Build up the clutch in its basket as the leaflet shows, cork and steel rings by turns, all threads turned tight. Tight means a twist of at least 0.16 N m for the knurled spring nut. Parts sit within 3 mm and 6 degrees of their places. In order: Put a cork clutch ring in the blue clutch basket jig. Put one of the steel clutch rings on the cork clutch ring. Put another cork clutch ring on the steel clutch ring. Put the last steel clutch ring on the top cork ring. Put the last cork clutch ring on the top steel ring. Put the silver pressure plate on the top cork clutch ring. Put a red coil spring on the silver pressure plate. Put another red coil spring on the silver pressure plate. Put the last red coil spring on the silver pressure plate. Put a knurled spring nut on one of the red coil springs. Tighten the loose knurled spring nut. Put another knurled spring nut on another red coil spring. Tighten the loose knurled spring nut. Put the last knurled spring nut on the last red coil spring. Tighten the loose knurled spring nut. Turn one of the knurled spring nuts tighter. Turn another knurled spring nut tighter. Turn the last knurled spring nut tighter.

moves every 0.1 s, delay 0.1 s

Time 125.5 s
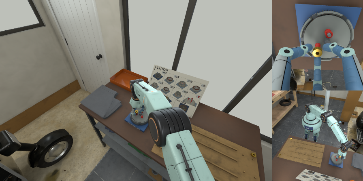C544 R503672371500600500552500415030t500477646i520511646m480511647e527580292

R500496500501453500500
R500497500501444500500
R500499500500440500500
R500501500500441500500
R500501500500442500500
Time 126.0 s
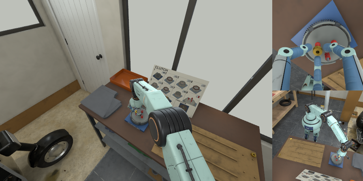C544 R503671371500600500600500500030t500477646i520512646m480512647e527580292

R500500500501442500500
R500500500501442500500
R500499500500441500500
R500500500500441500500
R500500500501441500500
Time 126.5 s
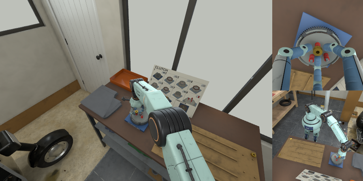C544 R503671371500600500543500590030t500477646i520512646m480512647e527580292

R500500500501442500500
R500500500500441499500
R500500500500442499500
R500500500500441500500
R500500500501442500500
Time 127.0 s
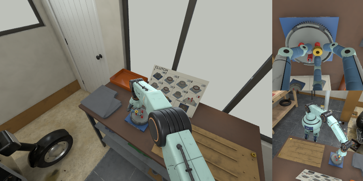C544 R503671371500600500437500578030t500477646i520512646m480512647e527580292

R501500500501442500500
R500500500500441500500
R500500500500442499500
R500500500501442499500
R500500500501441500500
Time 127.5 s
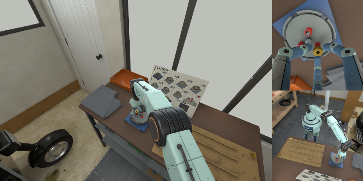C544 R503671371500600500403500477030t500477646i520512646m480512647e527579292

R500500500500441500500
R500500500500441500500
R500501500501442500500m501500500
R500502500501441500500t500504499i495497498m505497498
R500503500501444500500t500504500i496498500m504498500
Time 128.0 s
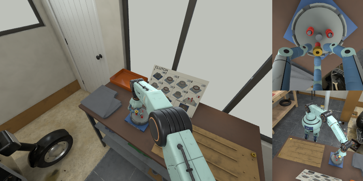C544 R503672371500600500478500402028t500478646i519511646m481511646e527580292

R500503500500466500500t500504500m504498500
R500501500500488500500t500503501i498499501m503498501
Rt500504500i497498500m504498500
Rt500499500i496498500m499500500
Rt500501499i499499499m502499499
Rt500506498i495497497m507496497
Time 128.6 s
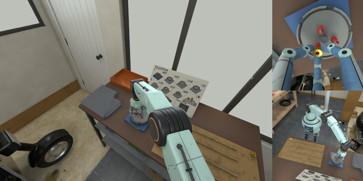C544 R503672371499600500509500400019t500482646i515509646m485509647e527580292

Rt500509497i491495495m511494495
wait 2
R500500500500525500500
R500500500500550500500
R500500500499558500500
R500500500499558500500t500508496i489495495m511492494
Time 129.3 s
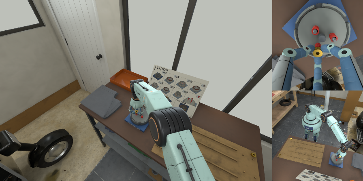C544 R503672371500600501461500408018t500483646i515508646m486509647e527580292

R501500500499559500500t500509496i487494494m512491494
R500500500499560500500t500510496m512491493
R500500500500559500500
R500500500500558500500
R500500500499559500500i487494493
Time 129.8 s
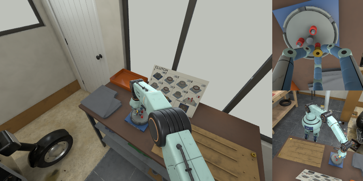C544 R503672371500600501400500494017t500484646i515508646m486509646e527580292

R500500500499559501500
R500500500500558501500
R500500500500559500500
R500500500499560500500
R500500500499558500500
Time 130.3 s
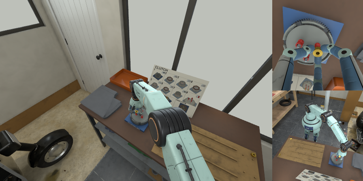C544 R503673371501600500453500588017t500484647i515508646m486509646e527581293

R500500500500558500500
R500500500500559500500
R500500500500558501500t500510495i487495494m512491493
R500500500500559501500
R500500500500560500500
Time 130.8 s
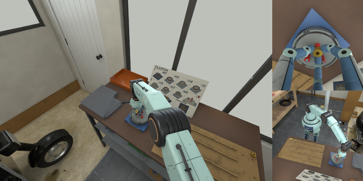C544 R503673371500600500559500581017t500484646i515508646m486509646e527581292

R500500500500558500500
R500500500500559500500
R501500500499559501500
R501500500499559501500
R500500500500558500500
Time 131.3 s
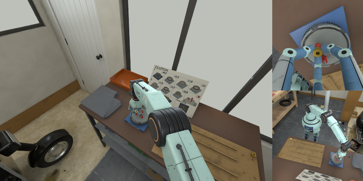C544 R503673371499600500598501483017t500483646i515508646m486509646e527581293

R500500500500560500500
R500500500499555500500t500508496i490497495m509493495
R500500500499533500500t500503499i496499499m503498499
R500500500500511500500t500499500i501500500m499501500
Rt500497500i503501500m497501500
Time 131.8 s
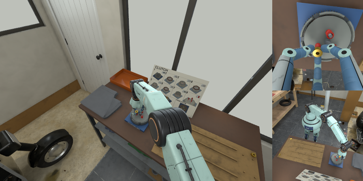C544 R503673371499600500550500414018t500483647i515509646m485509647e527581292

Rt500495500i504503500m496502500
Rt500495500i505503500m495502500
Ri503502500
hold
R500500500500496500500
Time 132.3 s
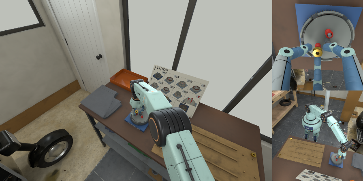C544 R503673371499600500550500413030t500477647i520511646m480512647e527580293

R500498500500475500500
R500496500501453499500
R500497500501443500500
R500499500500442500500
R501501500500441500500
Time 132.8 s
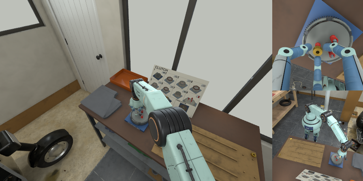C544 R503672371500600500594500467031t500476647i520512646m480512647e527580292

R500500500501441500500
R500500500501441500500
R500500500500442499500
R500500500500442499500
R500500500500440500500
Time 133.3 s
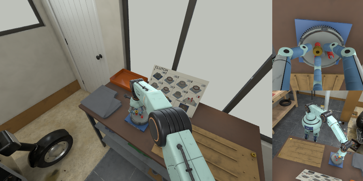C544 R503672371501600500571500571031t500476647i520512646m480512647e527580292

R500500500500441500500
R500500500500442500500
R500500500500442500500
R500500500501442500500
R500500500501442500500
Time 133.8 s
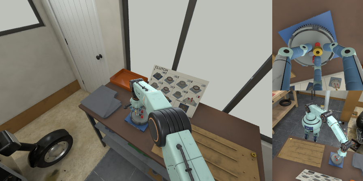C544 R503672371500600500466500594031t500476647i520512646m480512647e527580292

R500500500500441500500
R500500500500442500500
R500500500501442500500
R500500500501441499500
R500500500500442499500
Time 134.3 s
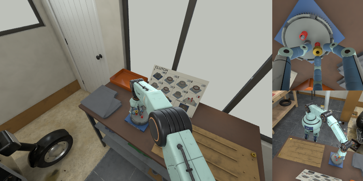C544 R503672371500600500401500510031t500476647i520512646m480512647e527579292

R500500500500442500500
R500500500501442500500
R500500500501441500500
R500500500500442500500t500501500m501499500
R500502500500442500500t500504499i495497499m506497498
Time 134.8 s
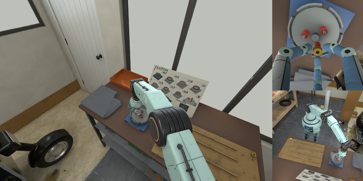C544 R503672371500600500448500414031t500476647i520512646m480512647e527580292

R500504500501446500500t500505500i496498500m504497500
R500503500501467500500t500505500m504498500
R500500500501488500500t500504501i497498501m503498501
Rt500505500i496498500m504498500
Rt500499500i496498500m500500499
